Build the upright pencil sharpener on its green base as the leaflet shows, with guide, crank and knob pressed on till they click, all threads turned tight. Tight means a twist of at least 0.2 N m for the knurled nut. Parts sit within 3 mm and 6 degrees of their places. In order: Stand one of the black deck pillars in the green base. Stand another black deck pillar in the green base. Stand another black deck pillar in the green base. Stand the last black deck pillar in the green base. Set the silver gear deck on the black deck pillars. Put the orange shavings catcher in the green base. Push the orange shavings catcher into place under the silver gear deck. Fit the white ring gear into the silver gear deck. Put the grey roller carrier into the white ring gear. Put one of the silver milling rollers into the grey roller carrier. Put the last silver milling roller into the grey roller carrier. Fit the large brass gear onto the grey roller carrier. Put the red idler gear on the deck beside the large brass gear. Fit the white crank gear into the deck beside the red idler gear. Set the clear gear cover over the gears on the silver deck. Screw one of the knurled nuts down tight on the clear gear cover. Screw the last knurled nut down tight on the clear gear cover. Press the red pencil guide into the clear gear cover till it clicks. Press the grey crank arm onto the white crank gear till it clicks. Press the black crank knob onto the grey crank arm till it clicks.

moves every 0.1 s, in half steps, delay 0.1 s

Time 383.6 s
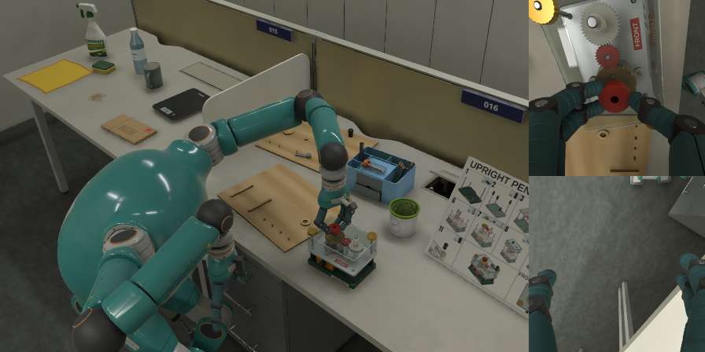C536 R462743468500600500528500596126t500425646i512574647m488574647e412704416 L527765549500600503416502446023t500520645i512479646m488480645e517712620

hold
L502516501
L502508501
L502500501
L501496502
L500494500
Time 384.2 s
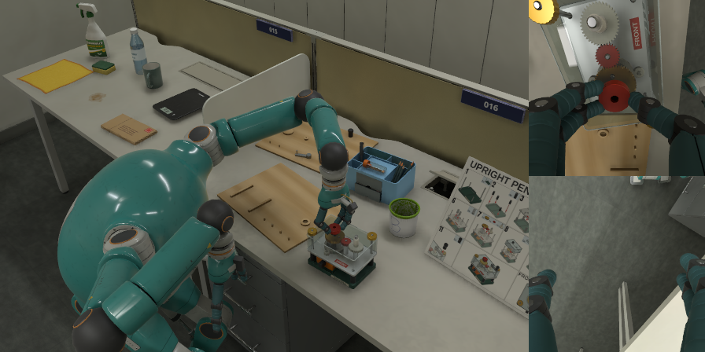C536 R462743468500600500529500596126t500425646i512574647m488574647e412704416 L527764549500600504415502447023t500519644i512479646m488481645e517712620

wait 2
Lt500485494i500512496m500511496
Lt500500499i500501500m500501500
Lt500501500i500499500m500499500
Lt500502500i500497500m500497500
L500498500t500502500i500496500m500496500
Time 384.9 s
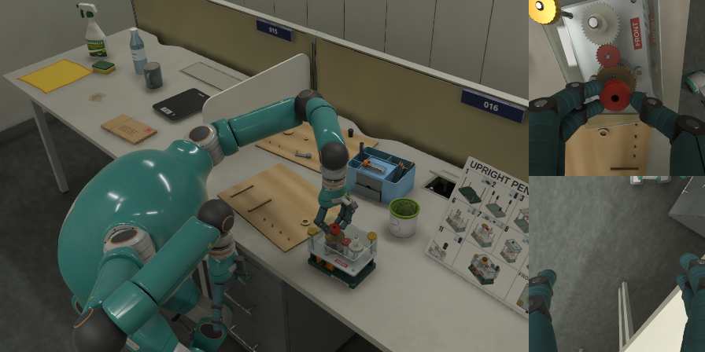C536 R463743468500600500528500596126t500425646i512574647m488574647e412704416 L527764549500600504416502446027t500522645i512478646m488479646e517712620

Lt500507500i500493500m500493500
Lt500507500i500495500
hold
Lm500498500
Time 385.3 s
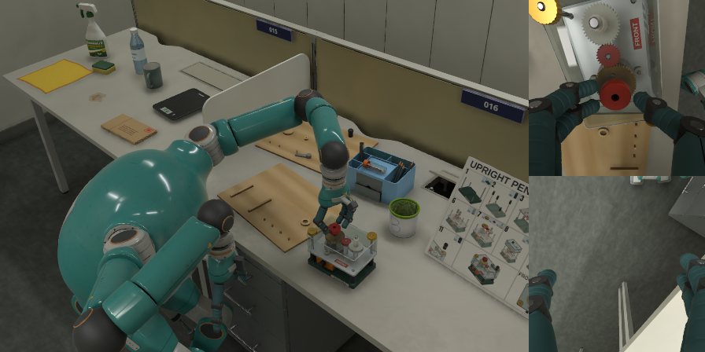C536 R462743468500600500528500596126t500425646i512574647m488574647e412704416 L527764549500600504416502446038t500528645i512472647m488473646e517712620

hold
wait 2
L500496500
L500488500
L500480500
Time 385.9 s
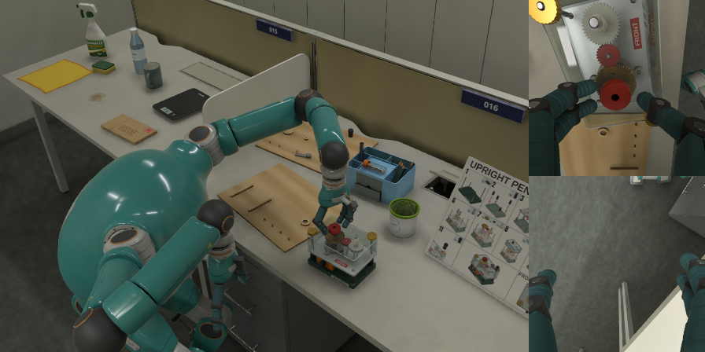C536 R462743468500600500528500596126t500425646i512574647m488574647e412704416 L527763549499600504416502446042t500530645i512471646m488471646e517712620

L500476500
L500480500
L500490500
hold
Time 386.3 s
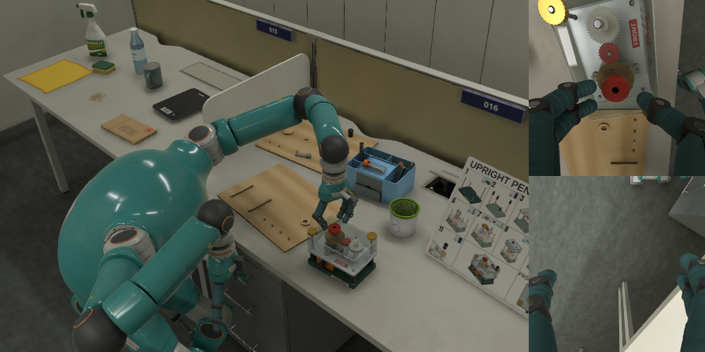C536 R462743468500600500528500596126t500425646i512574647m488574647e412704416 L527759549500600504416502446042t500530645i512471646m488471646e517710620

hold
L500496521500494500500t500497500i500504500m500503500
L499492540500484500500t500496500i500505500m500504500e486486541
L497492551500470500500e483486550
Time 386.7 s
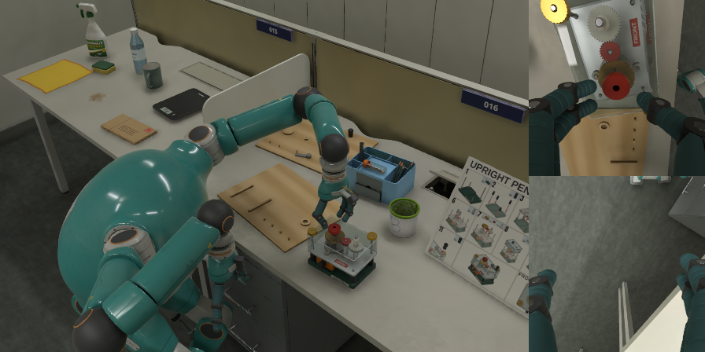C536 R462743468500600500529500596126t500425646i512574647m488574647e412704416 L527758550500600504416502445041t500529645i512471646m488472646e516710621

L496494553500458500500t500496500i500504500m500504500
L496498559498446501500t500498500i500502500m500501500
L495500566498436501500t500489497i500509498m500508498
L494502570501432502500t500498500i500502500m500501500
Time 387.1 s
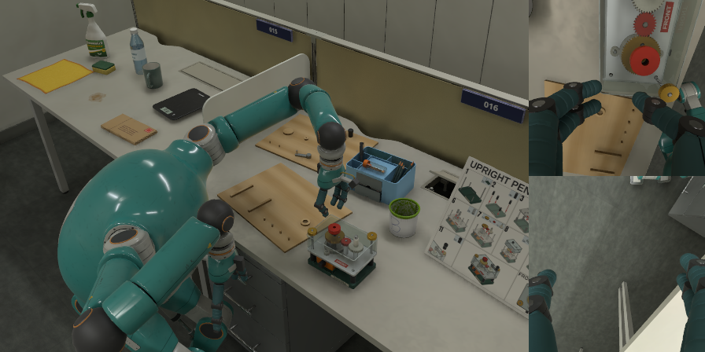C536 R462743468500600500528500596126t500425646i512574647m488574647e412704416 L526757562499600503437501423031t500525645i512477646m488476646e512708633

L495504572501430502500t500488497i500510498m500509498
L497506571500428500500t500504502i500497501m500499501
L495506572500428500500
L494508570500430500500e454496558
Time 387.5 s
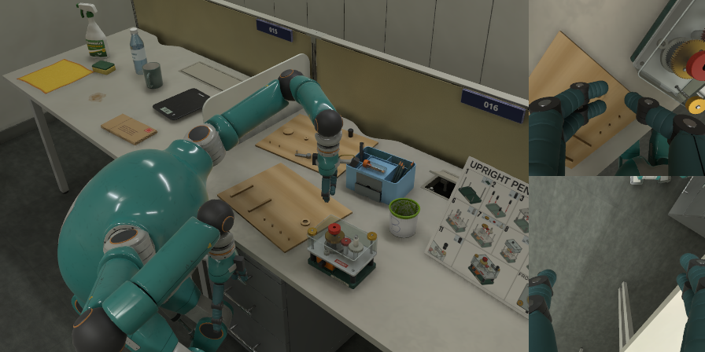C536 R462743468500600500528500596126t500425646i512574647m488574647e412704416 L525758577498600501484501401017t500516643i512483645m488482645e504708647

L494508570500430500500m500498501e451496555
L494508570500428500500e450502553
L497508571500428500500e448504552
L497510571500430500500
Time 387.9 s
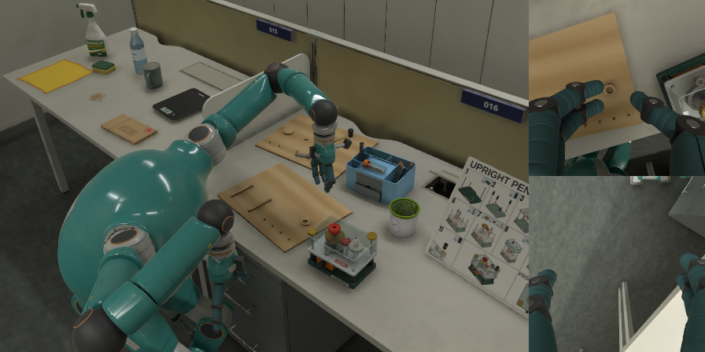C536 R462743468500600500529500596126t500425646i512574647m488574647e412704416 L524760593498600500537501407028t500523646i512478646m488478646e494708660

L494512570500430500500
L494512570501428502500
L494512570501428502500
L495512572502430499500
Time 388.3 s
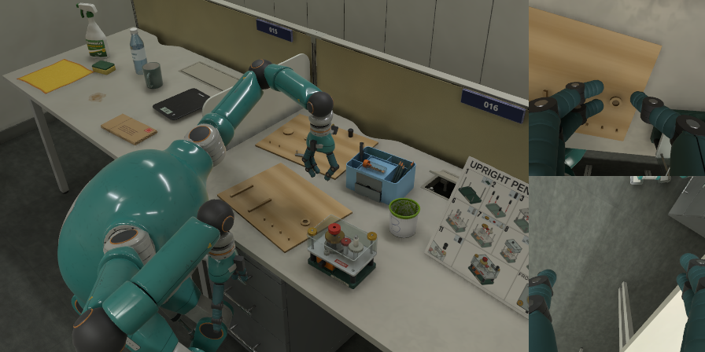C536 R462743468500600500528500596126t500425646i512574647m488574647e412704416 L523762608498600499580501440028t500523646i512478646m488478647e482709670

L495512572502430499500
L496514569500430500500
L496514569500430500500
L495514572502428499500
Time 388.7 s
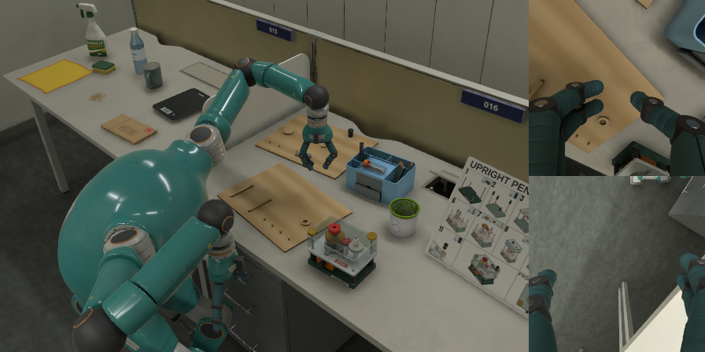C536 R462743468500600500528500596126t500425646i512574647m488574647e412704416 L522765623499600498599501489028t500523646i512478646m488478647e469710677

L495516572502428499500e451506518
L494516570500430500500
L494516570500430500500
L493518572502428501500
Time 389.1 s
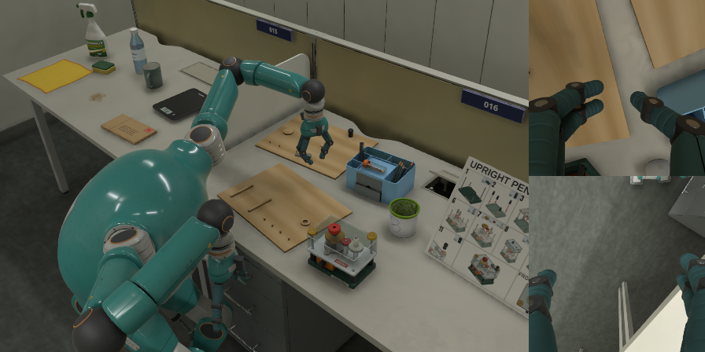C536 R462743468500600500528500596126t500425646i512574647m488574647e412704416 L521768638500600498591501541028t500523646i512478646m488478647e458710680

L495520572502430499500
L495522572500430500500e466502505
L495522572500430500500e470502504
L494522570500432500500e476500503
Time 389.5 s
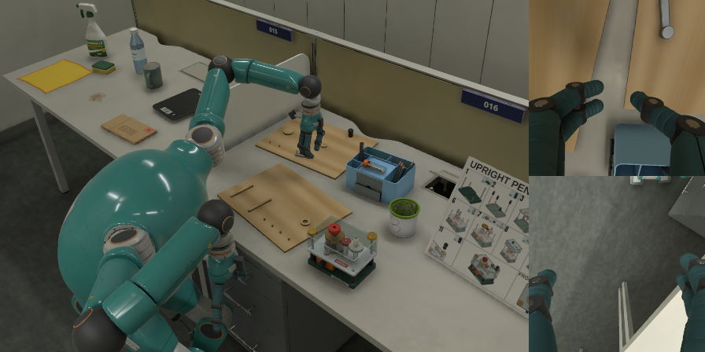C536 R462743468500600500528500596126t500425646i512574647m488574647e412704416 L519773654500600499557501582028t500523646i512478646m488478647e450710682

L493522566502436499500e480498501
L496522559502444499500
L498522552500454500500
L496524547500470500500
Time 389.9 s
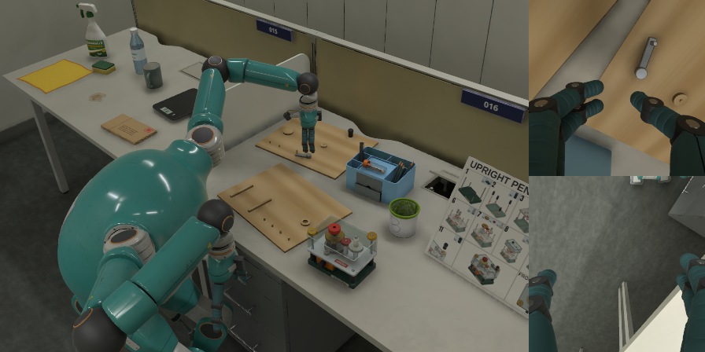C536 R462743468500600500528500596126t500425646i512574647m488574647e412704416 L518778668500600500512500599028t500523646i512478646m488478647e445709682

L496522538500484500500
L498514523
L500504508502498499500
hold
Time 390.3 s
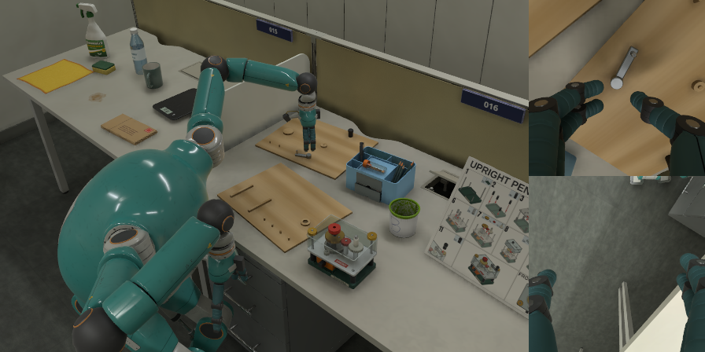C536 R462743468500600500528500596126t500425646i512574647m488574647e412704416 L517782676500600499497501600028t500523646i512478646m488478647e445709682

hold
L498518501498502501500
L496536501498504501500
L498542501e507510502
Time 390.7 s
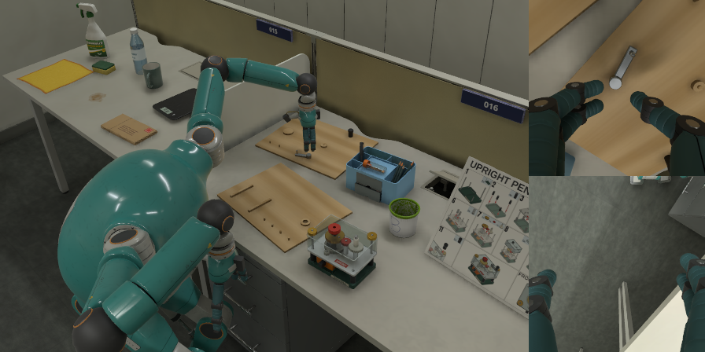C536 R462743468500600500528500596126t500425646i512574647m488574647e412704416 L517783677500600500497500600028t500523646i512478646m488478647e445709682

L499536498
L499526498
L498518501
L500512500
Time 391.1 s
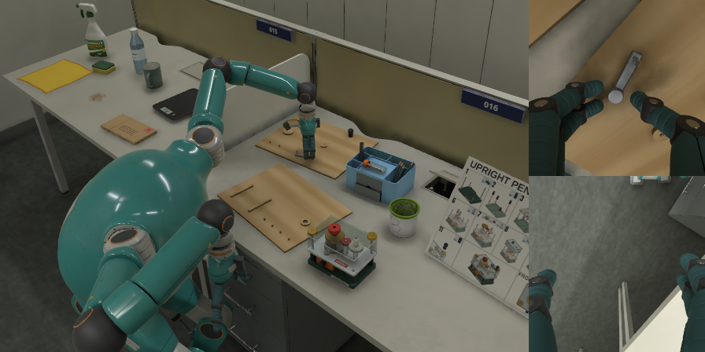C536 R462743468500600500528500596126t500425646i512574647m488574647e412704416 L517791676500600499498501600028t500523646i512478646m488478647e446710682

L500508500
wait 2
L500502500
L501498502
hold
